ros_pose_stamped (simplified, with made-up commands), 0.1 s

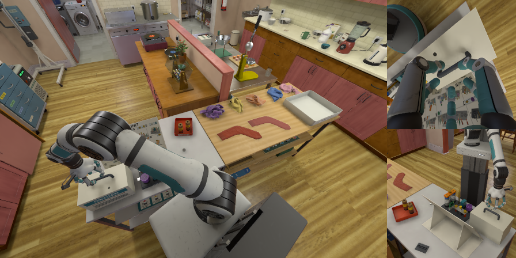R 574 378 253, 0 0 -100, 97 -24 0, 54, tips 0 -35 146, 33 -11 147, 21 29 147, -21 28 146, -33 -10 147. Base. Camera 3 142 1018, 50 -40 -77, -62 -79 0
pose: {position: {x: 0.5742, y: 0.3783, z: 0.2534}, orientation: {x: 0.789, y: 0.614, z: 0.000, w: 0.003}}
gripper: {position: 0.0543}
thumb: {thumb_x: 0.0000, thumb_y: -0.0351, thumb_z: 0.1465}
index: {index_x: 0.0330, index_y: -0.0106, index_z: 0.1470}
middle: {middle_x: 0.0207, middle_y: 0.0285, middle_z: 0.1470}
ring: {ring_x: -0.0205, ring_y: 0.0284, ring_z: 0.1464}
little: {little_x: -0.0333, little_y: -0.0104, little_z: 0.1466}
base: {forward: 0.0000, left: 0.0000, turn_left: 0.000}

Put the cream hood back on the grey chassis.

pose: {position: {x: 0.5743, y: 0.3767, z: 0.2331}, orientation: {x: 0.789, y: 0.614, z: 0.000, w: 0.003}}
thumb: {thumb_x: 0.0000, thumb_y: -0.0347, thumb_z: 0.1464}
index: {index_x: 0.0324, index_y: -0.0104, index_z: 0.1470}
middle: {middle_x: 0.0205, middle_y: 0.0279, middle_z: 0.1470}
ring: {ring_x: -0.0204, ring_y: 0.0281, ring_z: 0.1464}
little: {little_x: -0.0328, little_y: -0.0106, little_z: 0.1465}
base: {forward: -0.0001, left: 0.0000, turn_left: 0.000}
